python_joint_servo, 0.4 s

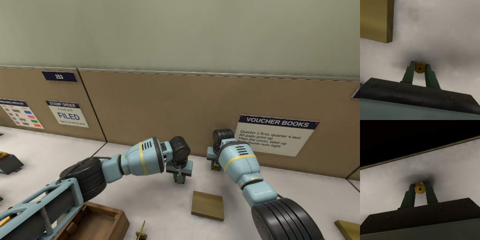R joints 85 -10 -21 40 13 -97 21, 645 -80 792, 0 0 -100, 0 -100 0, 25. L joints 89 20 -73 83 64 -93 59, 538 93 792, 0 -1 -100, -1 100 -1, 26. Torso joints 406. Base. Head 12 31. Camera 201 19 1335, 84 18 -51, 21 -98 0
right.servo_j([1.481, -0.171, -0.367, 0.692, 0.225, -1.697, 0.366])
right.gripper.move(0.025)
left.servo_j([1.562, 0.353, -1.279, 1.443, 1.121, -1.617, 1.023])
left.gripper.move(0.026)
torso.move(0.406)
base.move(0.000, 0.000, 0.000)
head.move(0.210, 0.542)

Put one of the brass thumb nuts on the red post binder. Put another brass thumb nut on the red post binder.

right.servo_j([1.481, -0.168, -0.366, 0.710, 0.226, -1.714, 0.368])
right.gripper.move(0.000)
left.servo_j([1.567, 0.350, -1.278, 1.447, 1.123, -1.623, 1.028])
left.gripper.move(0.000)
head.move(0.212, 0.539)
